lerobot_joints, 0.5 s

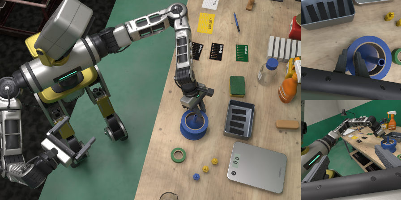R joints 60 26 -20 95 -50 88 -33, 385 -65 1200, -38 92 -11, 93 37 -9, 110. L joints -47 104 49 111 -104 70 54, 472 407 983, 45 15 -88, 32 -95 0, 18. Torso joints 374. Camera 929 -74 2328, -41 22 -89, 51 86 -2
{"right_j1.pos": 59.7, "right_j2.pos": 25.9, "right_j3.pos": -19.7, "right_j4.pos": 95.0, "right_j5.pos": -49.6, "right_j6.pos": 88.3, "right_j7.pos": -33.2, "right_grip.pos": 100, "left_j1.pos": -47.4, "left_j2.pos": 103.6, "left_j3.pos": 49.2, "left_j4.pos": 111.2, "left_j5.pos": -103.9, "left_j6.pos": 69.9, "left_j7.pos": 54.2, "left_grip.pos": 17, "t1.pos": 373.8}

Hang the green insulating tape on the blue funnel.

{"right_j1.pos": 59.8, "right_j2.pos": 25.9, "right_j3.pos": -19.7, "right_j4.pos": 94.9, "right_j5.pos": -49.6, "right_j6.pos": 88.3, "right_j7.pos": -33.2, "right_grip.pos": 100, "left_j1.pos": -48.6, "left_j2.pos": 103.4, "left_j3.pos": 48.2, "left_j4.pos": 111.6, "left_j5.pos": -105.3, "left_j6.pos": 68.2, "left_j7.pos": 55.3, "left_grip.pos": 30, "t1.pos": 373.9}
